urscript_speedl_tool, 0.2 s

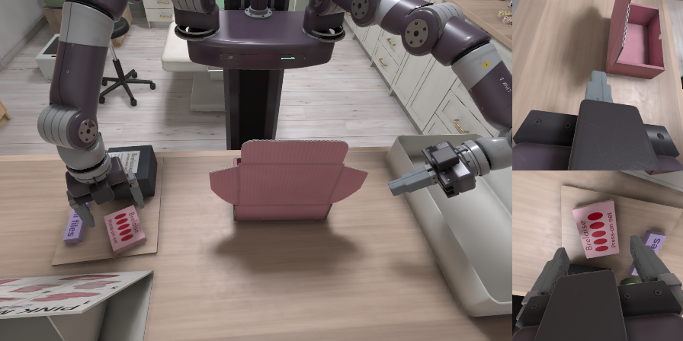R -279 535 340, 2 100 -5, -87 -1 -49, 92. L 309 454 358, -82 57 -7, -5 5 100, 0. Base. Camera 1446, 3 76 65, 100 -5 0

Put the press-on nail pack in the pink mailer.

speedl(in_tool([0.000, 0.007, 0.181, 0.00, 0.00, 0.00]), a=5) # right
rq_move(7) # right
speedl(in_tool([-0.001, -0.002, 0.002, 0.00, 0.00, 0.00]), a=5) # left
rq_move(255) # left
set_base([0.000, 0.000, 0.00])
